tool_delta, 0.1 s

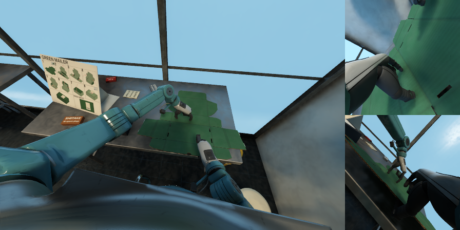R 120 526 202, -5 89 45, -10 -46 88, 29, tips 17 16 107, 16 77 108, 6 44 74. L 68 579 410, 2 100 5, -99 1 16, 46, tips 15 -5 124, 15 -88 126, 6 -44 72. Base. Head 11 53. Camera 596, 0 80 60, 100 0 0

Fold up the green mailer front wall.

R495534476504500500499t499501499i500500499m499500500 L501503509498500500501t500501501i500499500m500500501
